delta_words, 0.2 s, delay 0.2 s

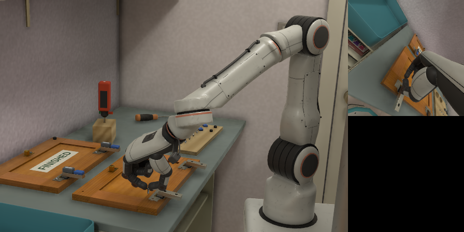R -53 546 1244, 10 94 33, -95 -1 32, 0, tips 25 53 154, 26 77 156, 10 63 97, -14 59 86, -30 57 78. Camera 1391, 1 26 96, 100 -3 0

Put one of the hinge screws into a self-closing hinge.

R right 2 down 4 near 2 tipaway 0t500501499i500498499m500500500r500500500l501500500
